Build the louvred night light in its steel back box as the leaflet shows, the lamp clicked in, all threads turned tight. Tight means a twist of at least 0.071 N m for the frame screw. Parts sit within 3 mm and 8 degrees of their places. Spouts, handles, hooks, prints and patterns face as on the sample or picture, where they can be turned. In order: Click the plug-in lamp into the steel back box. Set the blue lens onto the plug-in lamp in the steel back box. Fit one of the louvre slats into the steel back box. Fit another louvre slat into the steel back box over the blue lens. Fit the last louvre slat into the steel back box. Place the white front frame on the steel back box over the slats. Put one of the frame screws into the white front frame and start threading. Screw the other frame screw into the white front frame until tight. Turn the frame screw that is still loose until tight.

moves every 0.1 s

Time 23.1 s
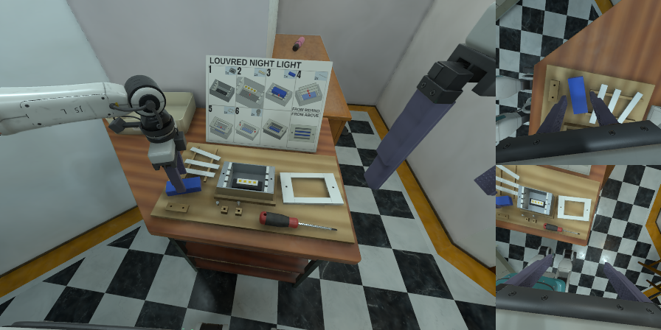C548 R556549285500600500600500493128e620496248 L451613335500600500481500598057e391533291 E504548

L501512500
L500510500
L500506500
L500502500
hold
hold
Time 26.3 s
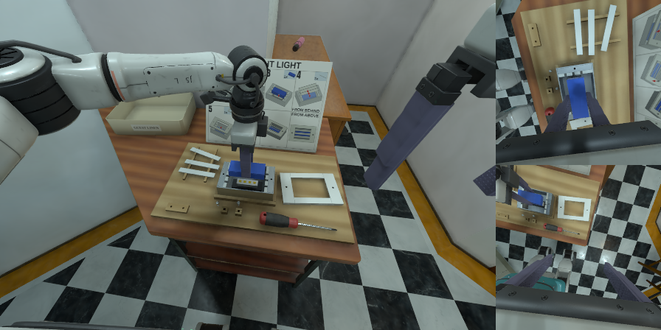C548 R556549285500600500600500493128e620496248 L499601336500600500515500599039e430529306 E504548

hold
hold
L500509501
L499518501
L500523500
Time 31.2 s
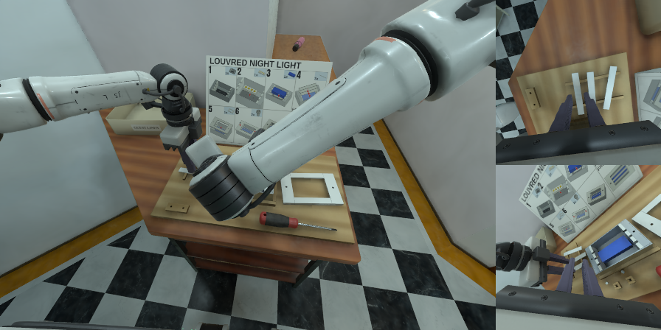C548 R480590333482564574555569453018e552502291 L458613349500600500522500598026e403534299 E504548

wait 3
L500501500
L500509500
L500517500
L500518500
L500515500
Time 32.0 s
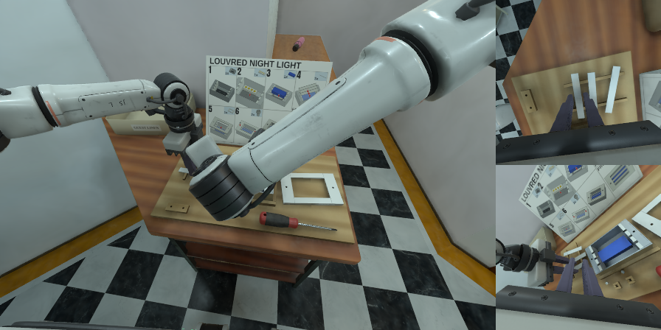C548 R480590333482564574555569453018e552502291 L458618349500600500522500598026e404537299 E504548

L500508500
hold
hold
L500500500500500500487
hold
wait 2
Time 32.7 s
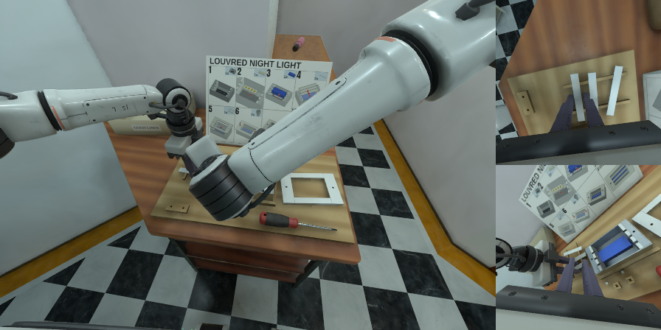C548 R480590333482564574555569453018e552502291 L458620349500600500522500598020e404538299 E504548

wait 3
L500500500500500500494
hold
hold
L500489500
L500476499499499499500
R500500500 L504465494494494496500
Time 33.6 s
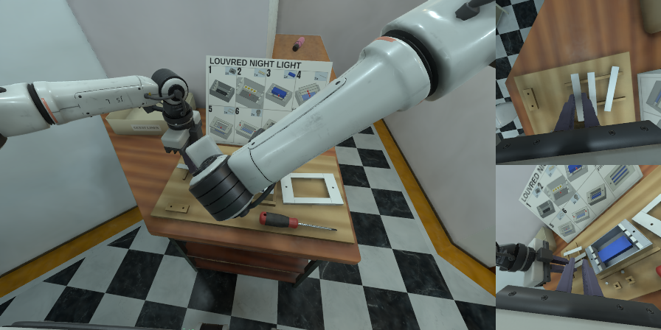C548 R480590333482564574555569453018e552502291 L458613348501600498520501598017e403536299 E504548

L510462488487489492500
L513472485482485489500
L515484483479483487500
L516491483478482486500
L517491484478482486500
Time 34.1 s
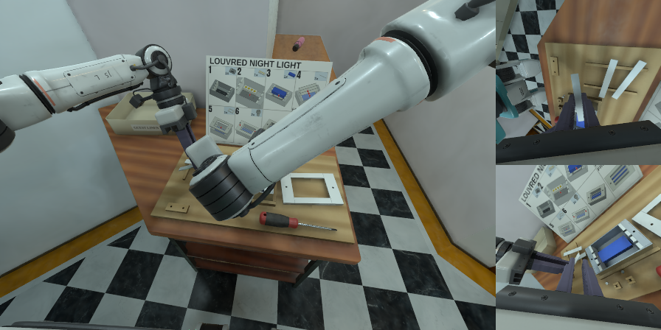C548 R480590333482564574555569453018e552502291 L466601340528590468494535593017e405536299 E504548

L517491484478482486500
L516491485480482487500
L512493489484486489500
L508494493489491492500
L504497496494495496500
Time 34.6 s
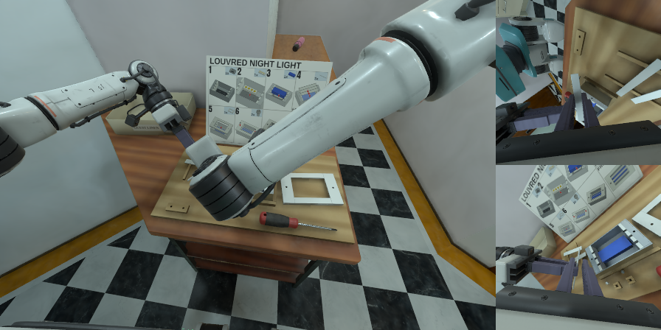C548 R480590333482564574555569453018e552502291 L473597334554570454482564575017e403544298 E504548

hold
hold
hold
R499505506
R498509511
R497511512500499500500
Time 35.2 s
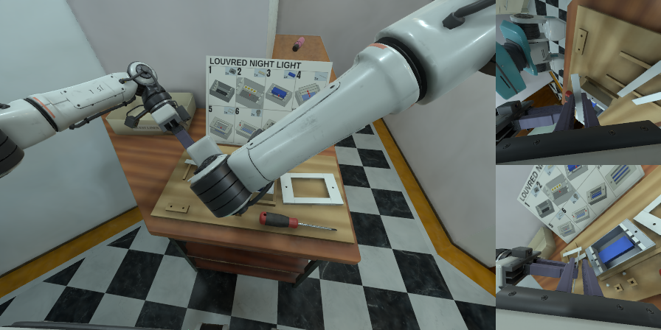C548 R479592335482564574555569453018e552504291 L473597334555569454482564575017e403544298 E504548

R497509510
R499505506
hold
R500500500
hold
R500500500500500500482
hold
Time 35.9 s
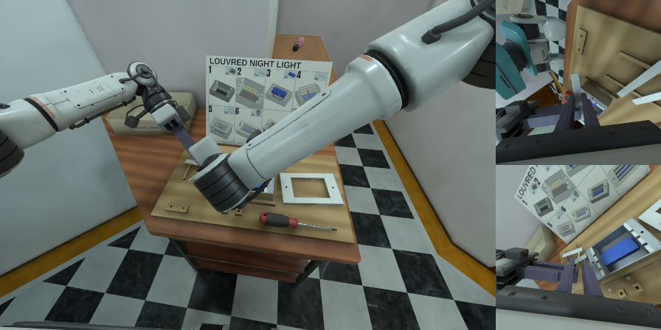C548 R479594338482564574555569454018e552506292 L472597334555569454482564575017e403544298 E504548

hold
hold
hold
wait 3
L500500501500500500512
hold
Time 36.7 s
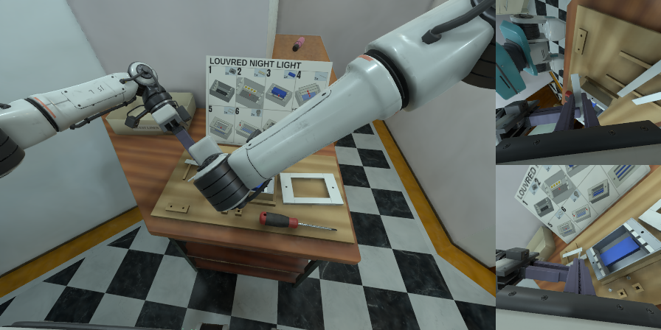C548 R479594338482564574555569454002e552506292 L473598334555569453482564575017e403545298 E504548

hold
L499499500
hold
hold
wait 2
L496495504
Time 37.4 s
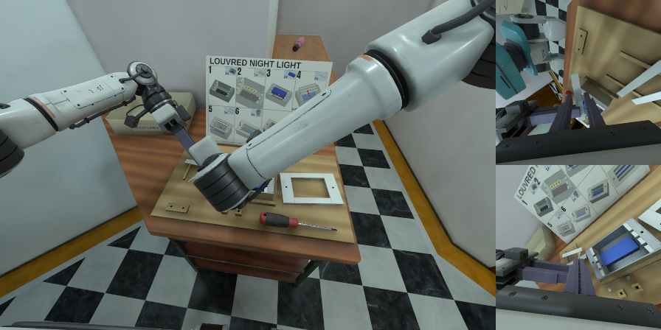C548 R479594338482564574555569454002e552506292 L472597334555569454482564575029e403544298 E504548

L491491508501501501500
L489496513507506504500
R501500500499501501500 L488505517513511508500e513484508
R505502500498505502500e499498499 L489512519516514510500
R511505500496510504500 L492516518517515511500
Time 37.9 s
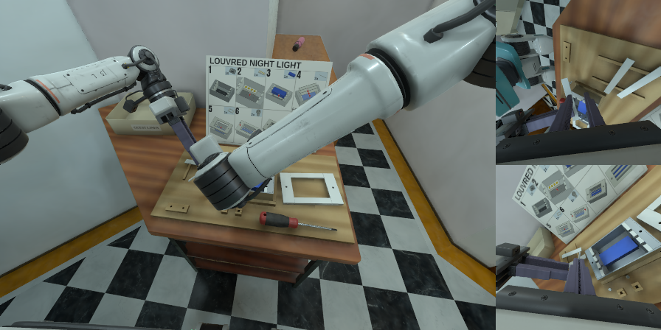C548 R479594338483565574553569451002e551506292 L467598341541581459488549586029e408538301 E504548

R518508500494516506500 L493518518518516511500
R525511500492521509500 L493518519518516511500
R527512499491524510500 L493518519518515511500
R528512499490525510500 L493517519518515511500
R527513499490524509500 L493516518517515510500
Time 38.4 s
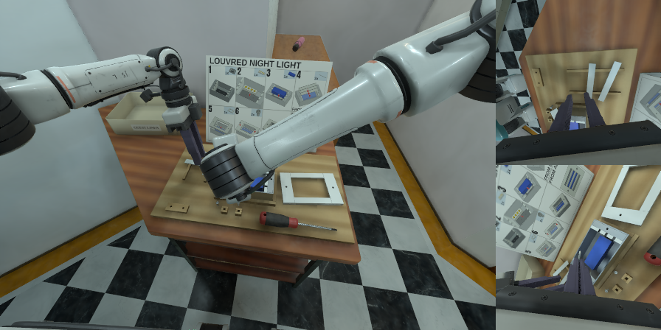C548 R492600338499575567517566426002e557511294 L463607352513597482509517598029e412535302 E504548

R525512499491522508500 L495514517516514509500
R519509499494517507500 L496511514512510507500
R512506499496512505500 L497507509508507505500
R506503499498506502500 L498503504504503503500
hold
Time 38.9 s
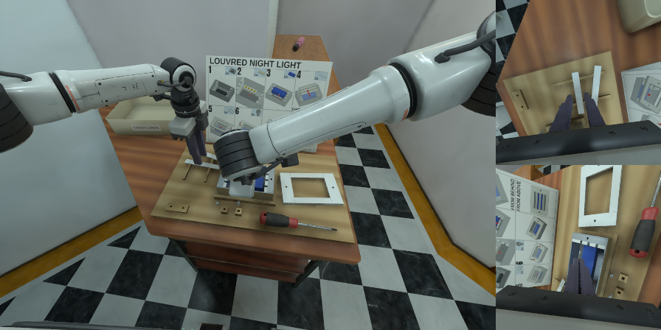C548 R501604337508582557488557419002e563515296 L461613358500600500525500597029e412534302 E504548

R500500500500500500500 L500500500500500500500
hold
R501500500 L500501500
R507501500 L500503500
R513502500 L500505500
R514504501e510499499 L500507500
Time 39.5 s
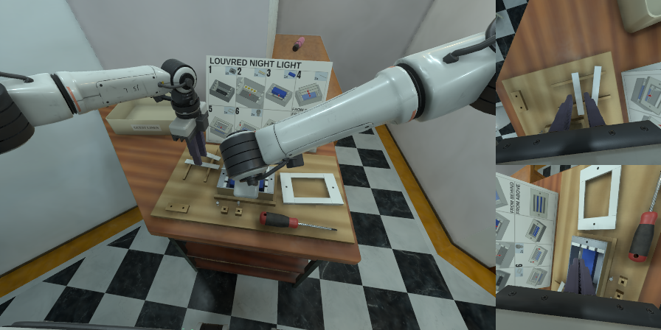C548 R504605337508582557488557419002e565515295 L461614358500600500525500597029e412535302 E504548

R511506502e506499499 L500509500
R506507504 L499510500
R502507505 L500509500
R501507506 L500508500
R500508505 L500507499
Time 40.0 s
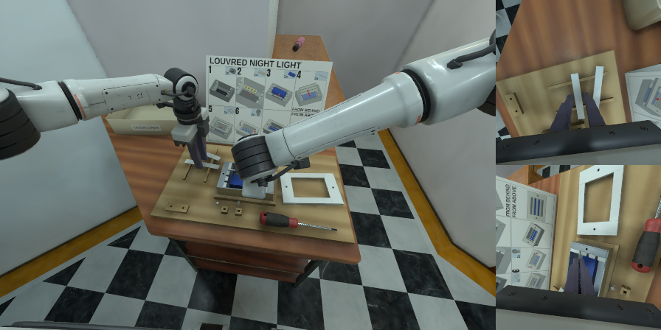C548 R507608339508582557488557419002e567516295 L461619358500600500525500597029e412537302 E504548

R500508505 L500505500
R501507505 L500504500
R501504503
hold
hold
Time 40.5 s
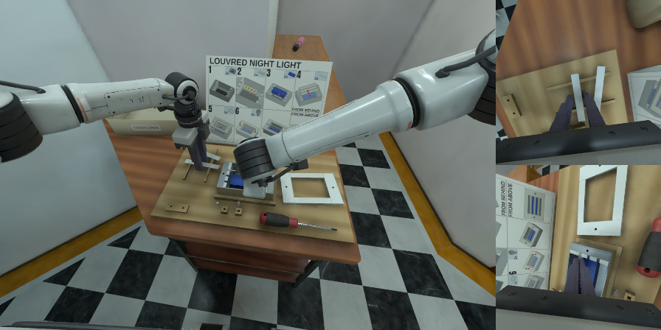C548 R508611341508582557488558419002e567518296 L461620358500600500525500597029e412538302 E504548

R500500500500501500512 L500500500500500500484
hold
hold
hold
hold
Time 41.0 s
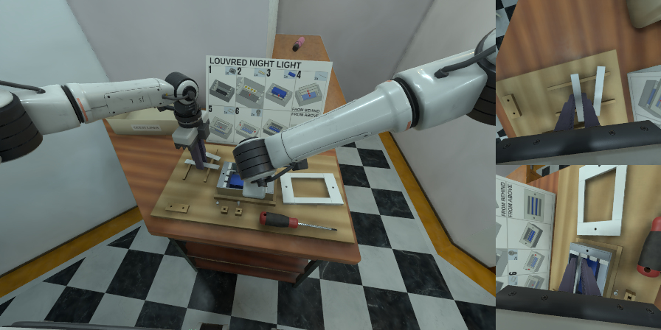C548 R508611341509582557487558419014e567518296 L461620358500600500525500597017e412538302 E504548

hold
hold
L500500500500500500494
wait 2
R499493495500500500504 L500491500
R497486491500499499500 L501480499499499499500
R490480489502493497500 L503468495496496497500
R482478490505487495500 L504463489492493495500
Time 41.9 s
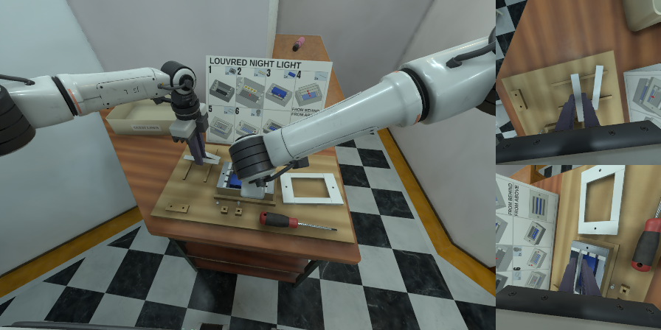C548 R506606338508581558492559419018e566515295 L461612357502600498523502597017e411535302 E504548

R475479492507482493500 L507471483487489492500
R471481494509479491500 L509483478482485490500
R469482496509477490500 L510490476480484489500
R469482496509477490500e482484494 L511492477481483488500
R470482495509477491500e484484493 L512493478481483488500
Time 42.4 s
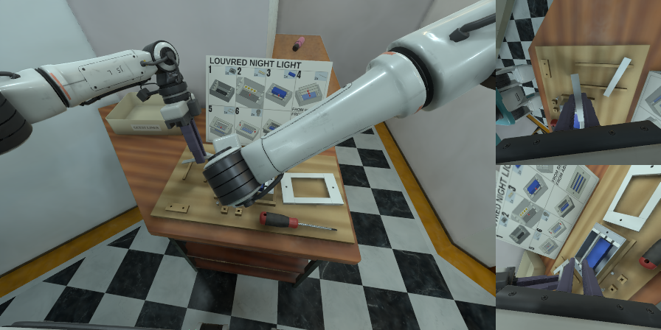C548 R490595335494570571532568434018e557507293 L466602345524592471499530595017e410536301 E504548

R472484495508479492500 L512493478481484489500
R478488496506484494500 L511492479482484489500
R485492497504490496500 L510492481483485490500
R492496499502495498500 L508494485486488492500
R498499500 L506496490491492494500
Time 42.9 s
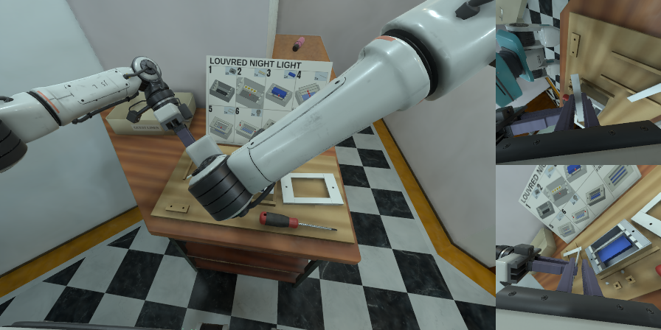C548 R480589333483564575555569453018e552502291 L472598335551573454483561578017e404543299 E504548

L503498495496496497500
hold
hold
hold
R499505505500499500500
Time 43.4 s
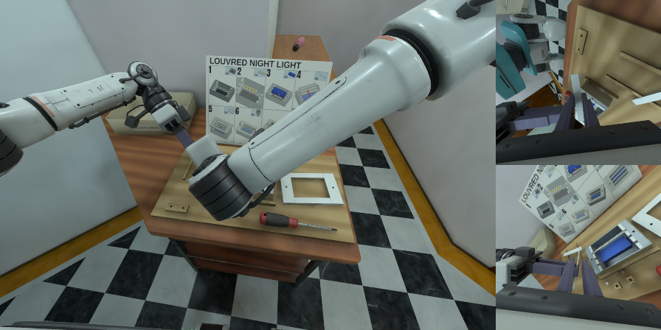C548 R480590333482564575555569453018e552502291 L473597334555570454482564575017e403544298 E504548

R498510511
R498511512
R497509510
R498505506
hold
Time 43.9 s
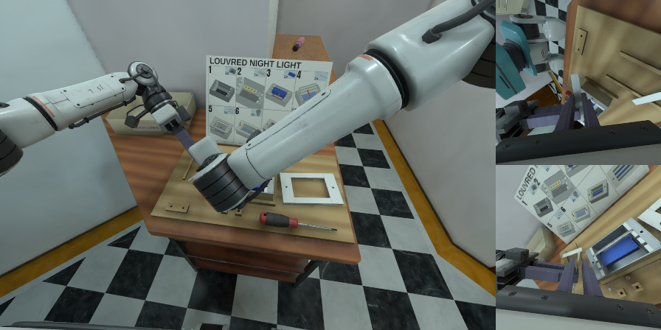C548 R479594338482564574555569453018e551506292 L473597334555570454482564575017e403544298 E504548

hold
hold
R500500500500500501482
hold
hold
hold
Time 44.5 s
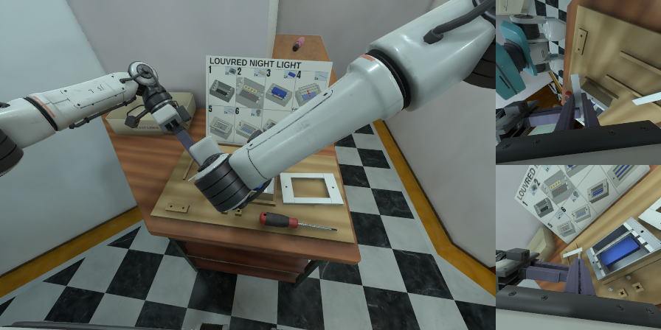C548 R479594338481564574554570454002e552506292 L473598333554570454482564575017e403544298 E504548

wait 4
L499499501500500499512
hold
hold
L500500500
hold
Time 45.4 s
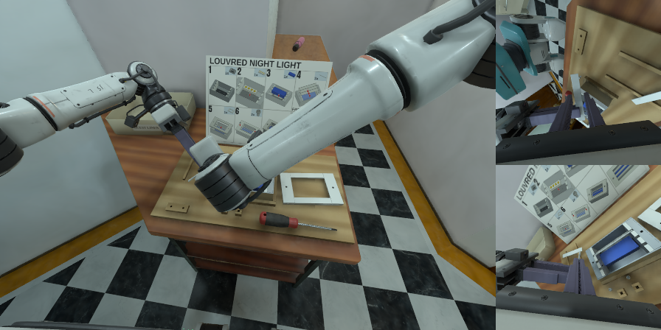C548 R479594338481564574554570453002e552506292 L472597334555570454482564575029e403544298 E504548

hold
hold
L495494504
L490489510501502501500
L488495519508508504500
R501500500 L489506525514515507500
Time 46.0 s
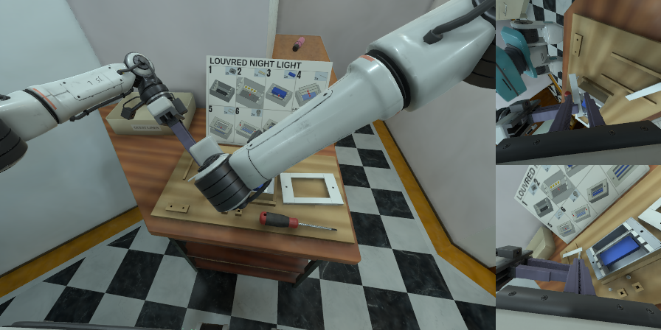C548 R479594338481564574554570453002e552506292 L469595338551573454485560579029e406542300 E504548

R506502499498504502500 L491513528517519509500
R511505497496510504500 L493518528518520509500
R518508495493516506500 L493519528519520509500
R523510494491521508500e506506503 L493518529519520509500
R526512494491524509500e508507503 L494517530519520509500
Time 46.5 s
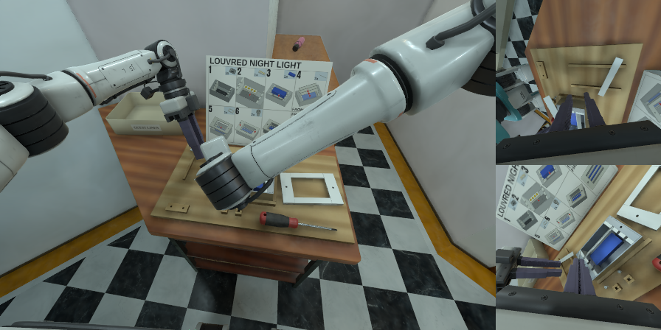C548 R486597336492570571535569436002e554509293 L465604354523592469511530595029e422538305 E504548

R527513493491525510500e510510504 L494517530519520509500
R526512492491524510500 L494516529519519509500
R524511492491523508500 L495514528518518508500
R518509494493518506500 L496511522514514506500
R512506496495512505500 L498507515509510504500
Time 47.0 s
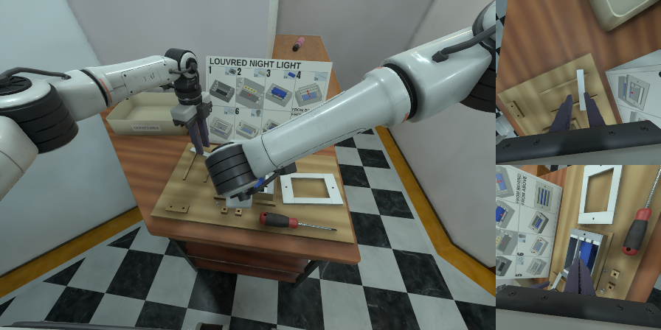C548 R499604332507580559493559420002e560514295 L462612369502600496541503591029e424537306 E504548

R506503498 L499503508
L500501502501501501500
R500500500
R500500500500500500500
hold
hold
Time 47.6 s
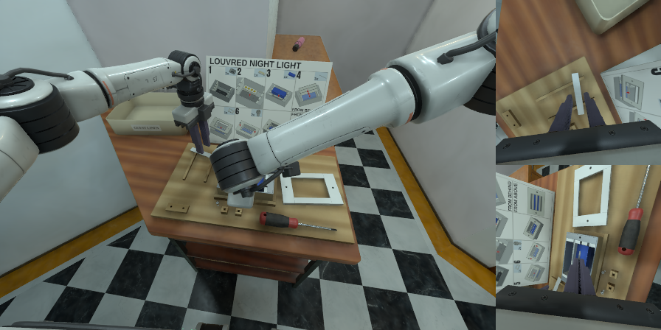C548 R501604331508582557488557419002e562515295 L462613371500600500545500589029e425537306 E504548

hold
L500500499
hold
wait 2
R507501500 L500502500
R514503500 L500505500
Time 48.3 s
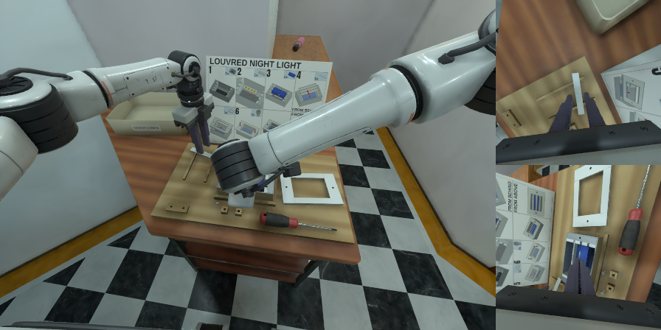C548 R502605331508582557488557419002e563515295 L462613370500600500545500590029e425537306 E504548

R514505502 L500508500
R510507503 L500509500
R505507504 L500510500
R502507504 L500509500501500500500
R501507505 L500508500
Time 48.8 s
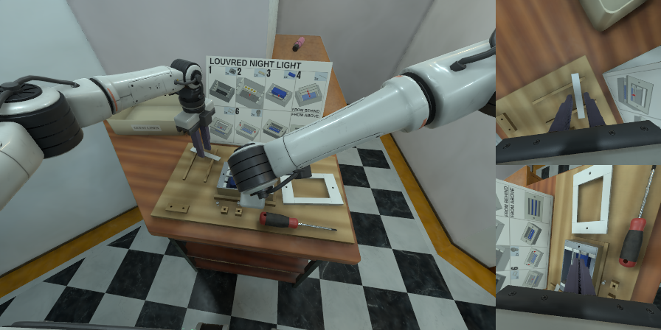C548 R507608333508582557488557419002e567516295 L462618370500600500545500589029e425539306 E504548

R501508505 L500506500
R500508506 L500505500
R500507505 L500504500
R500504503 L500503500
hold
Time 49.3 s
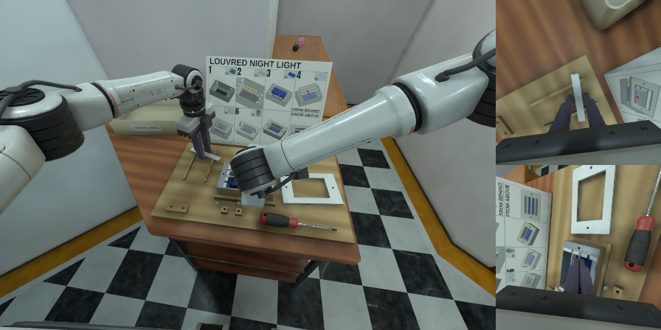C548 R507611336508582557488557419002e567519296 L462620370500600501545500589029e425540306 E504548

hold
hold
R500501500500500500512 L500500500500500500484
hold
hold
hold
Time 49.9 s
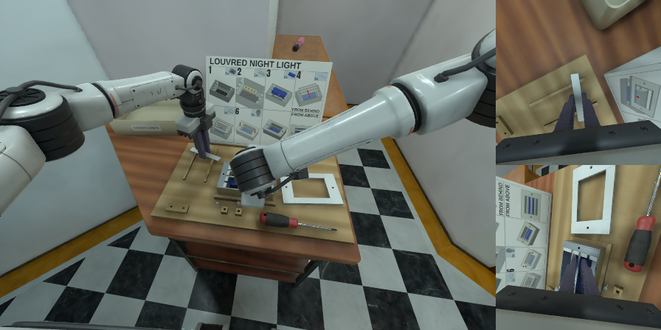C548 R507612336508582557488557419014e567519296 L462620370500600501545500589017e425540306 E504548

hold
L500500500500500500494
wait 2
R499490494500500500504 L500489500
R496481489501499499500 L500478498499499499500
R485476490504490495500e489481496 L502466490495494497500
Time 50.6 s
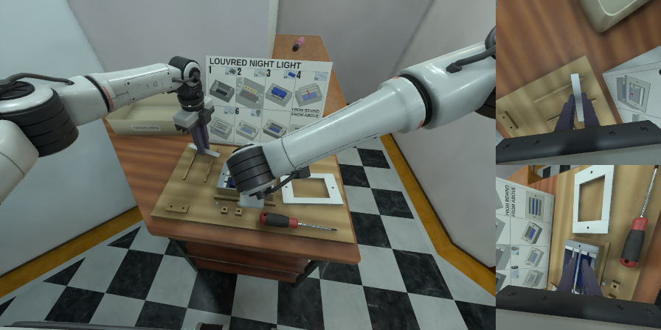C548 R505606333508581558491559420018e566516296 L462614369501600499543500590017e424538306 E504548

R474475495508480491500e481479495 L505463481489489495500
R467476499510475490500e478480494 L507472473484484493500e500489500
R464478501510473489500 L509485468481481492500
R464478502510473489500 L509491466480479491500
R466480502510474490500 L510493466480479490500
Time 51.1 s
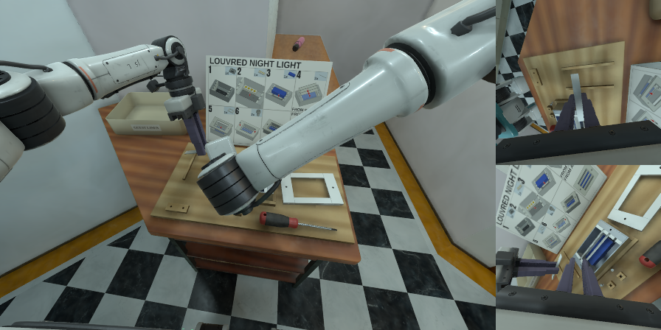C548 R487593333491569572539569439018e556506292 L466602353520594472512526596017e421535305 E504548

R472484501508479492500 L511493466480479490500
R481489500506485494500 L511493467480479491500
R491494500 L510492469481480491500
R497498500501498500500 L509492471482481491500
L508493477485484493500
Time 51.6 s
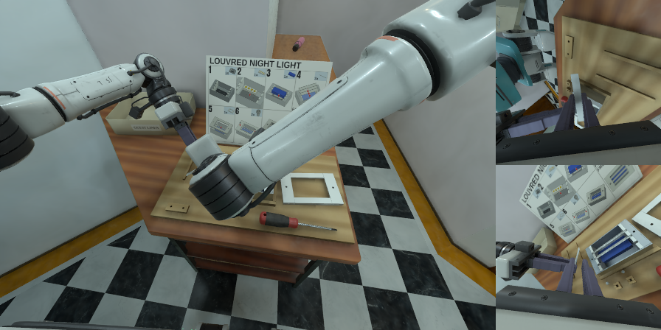C548 R480589333482564575555570453018e553502291 L471598336549575455485558580017e407541300 E504548

R501501500500500500500 L506495485489489495500
L503497492495495497500
hold
hold
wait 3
L500501501
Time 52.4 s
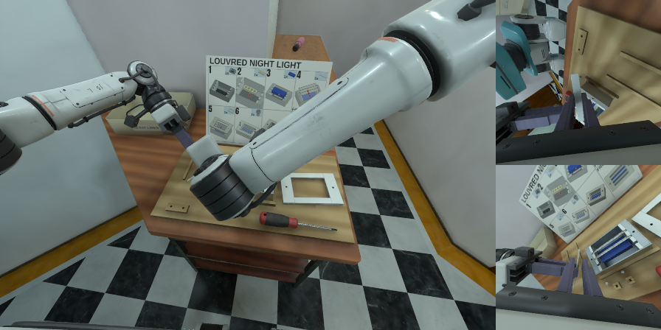C548 R480589333482564575555570453018e553503291 L472597333555570453482564575017e402544298 E504548

hold
hold
hold
R498505505
R497510511
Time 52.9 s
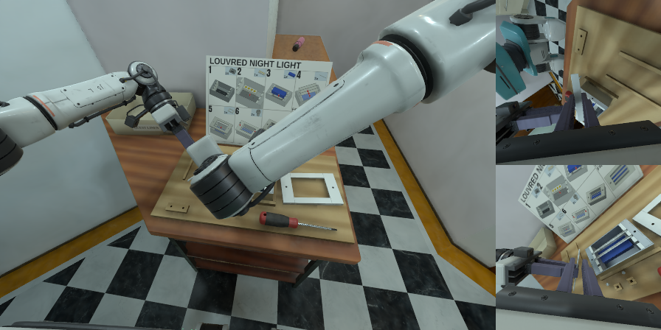C548 R479591334482564574554569453018e552503291 L473597334555570454482564575017e403544298 E504548

R497511512
R497509510
R498505506
hold
hold
R500500500
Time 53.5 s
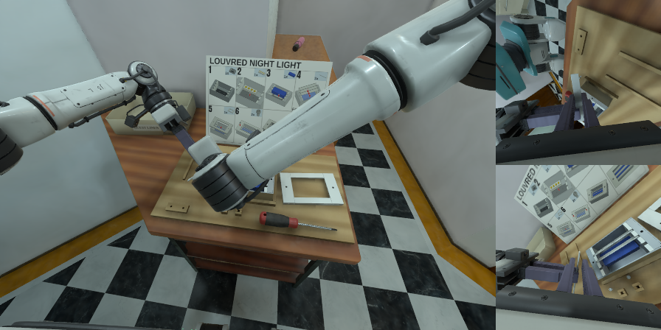C548 R478594338482564575555569453018e551507292 L472597334555570454482564575017e403544298 E504548

R500500500500500500482
hold
hold
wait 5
L500500500500500500512
hold
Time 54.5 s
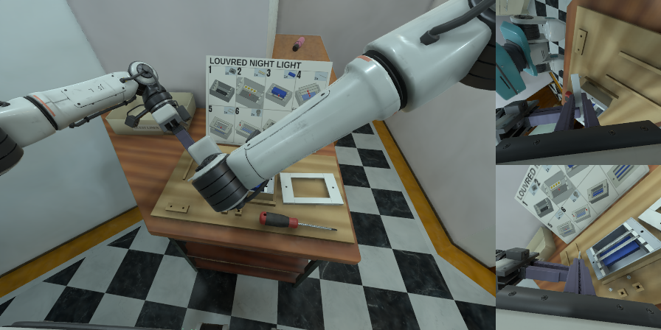C548 R478594338482564575555570453002e551507292 L473597334554570453482564575017e403544298 E504548

hold
hold
hold
hold
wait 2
L496495504
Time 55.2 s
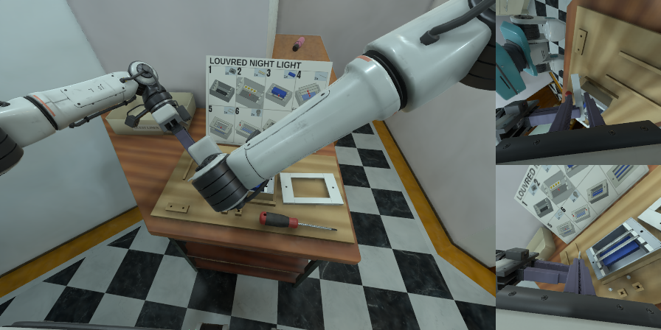C548 R478594338482564575555569453002e551507292 L472597334554570453482564575029e403544298 E504548

L490489507501500500500
L480487504505504503500
R501500500 L470489499510508507500
R505502497498504502500 L466492494514511510500
R510505494496510504500 L464495491517513512500
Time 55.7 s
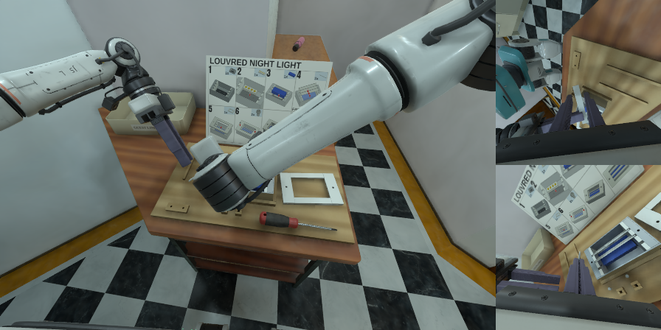C548 R480595337484565574551570449002e552507293 L458592334540583461486548587029e397537295 E504548

R517508491494516506500 L464496490518514512500
R523511489492521508500e505506503 L464496490517514512500e475482480
R526512487491524510500e507507503 L464495491517514512500
R526512486490525510500e510509504 L464495491517513512500
R525512486490524509500e512510504 L466495491516512512500
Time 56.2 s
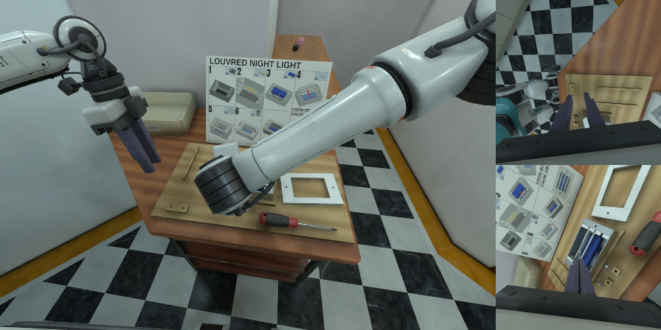C548 R493601330501576565512565425002e556511294 L438589329512598486503514599029e383529283 E504548

R523511486491522509500e513509503 L470495492514512511500
R518509489493517507500 L477496494511509508500
R512506493495512504500 L484497497507506505500
R506503496498506502500 L492498499503503503500
hold
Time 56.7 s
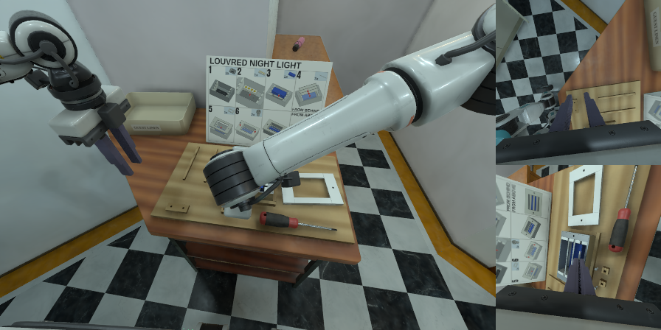C548 R500604326508582557488557419002e561514295 L429588327500600500515499599029e375528274 E504548

hold
hold
R507502501
R513504501
R513505502
